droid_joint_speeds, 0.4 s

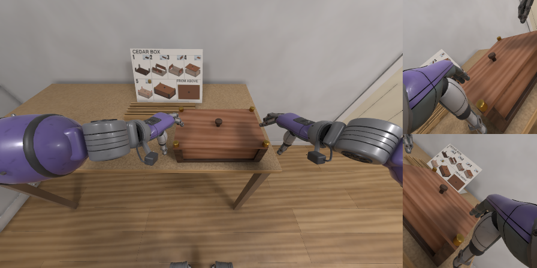R joints 52 84 -43 133 38 -38 48, 460 -243 165, 27 10 -96, 90 33 29, 96, tips 15 -10 124, 21 101 126, 4 105 125, -13 106 122. L joints 96 61 -89 137 24 -58 68, 458 99 167, 27 -12 -96, -87 40 -29, 96, tips 15 11 123, 21 -103 124, 4 -106 125, -13 -106 122. Torso joints 441. Base. Head 0 49. Camera 160 0 522, 66 0 -75, 0 -100 0

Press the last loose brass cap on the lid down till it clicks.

[0.23, -0.22, 0.00, -0.08, 0.46, -0.48, -0.36, 0.38, -0.002, 0.042, 0.001, 0.000, -0.038, -0.001, 0.000, -0.041, 0.000, 0.000, -0.041, -0.001, 0.13, -0.17, 0.02, -0.11, 0.40, -0.26, -0.05, 0.33, 0.001, -0.036, 0.000, 0.000, 0.038, 0.000, 0.000, 0.043, 0.000, 0.000, 0.041, 0.000, 0.000, 0.000, 0.000, 0.000, 0.00, 0.00]
